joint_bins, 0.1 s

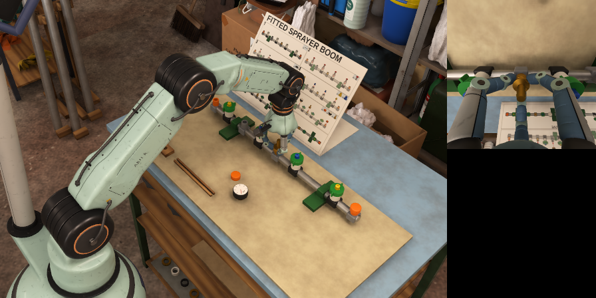R joints 0 41 73 0 59 -60, 596 -2 71, 0 0 -100, 50 86 0, 21, tips 0 -19 145, 15 9 144, -16 9 144. Torso joints 280. Base. Camera -195 -683 1104, 46 54 -71, 76 -65 0

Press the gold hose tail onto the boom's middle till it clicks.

128 128 128 128 128 128 34 128 122 133 134 132 136 122 132 136 128 128 128 128
